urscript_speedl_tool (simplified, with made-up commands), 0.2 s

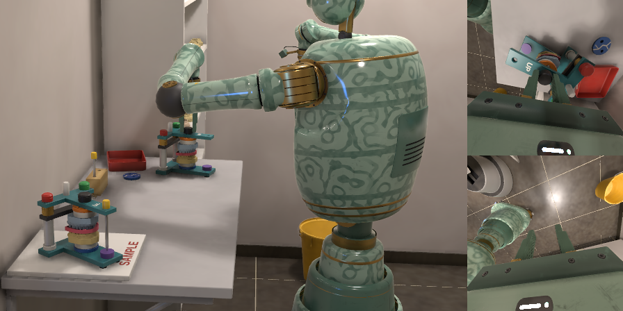R 260 445 2354, 0 100 -2, 16 2 99, 40. L -122 496 2016, 0 100 0, -100 0 2, 26. Base. Camera 1486, 1 28 96, 100 -3 0

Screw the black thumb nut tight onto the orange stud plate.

right: speedl(in_tool([0.000, 0.000, 0.000, 0.00, 0.00, 0.00]), a=5)
right: rq_move(162)
left: speedl(in_tool([0.000, 0.002, -0.015, 0.00, 0.00, 0.16]), a=5)
left: rq_move(255)
set_base([0.000, 0.000, 0.00])
